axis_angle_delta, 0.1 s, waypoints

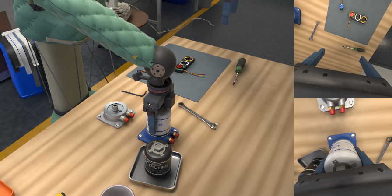R 802 -530 60, 1 0 -100, 1 100 0, 75. L 886 -150 289, 0 0 -100, 0 100 0, 110. Camera 1061 -1095 624, -37 70 -61, 89 46 -1

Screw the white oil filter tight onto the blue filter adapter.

right position: -0.1 0.0 0.0; rotation: 0.00 0.02 -1.00 41.2; gripper: 6.5
left position: 0.0 -0.1 0.0; rotation: -0.72 -0.69 -0.11 0.1
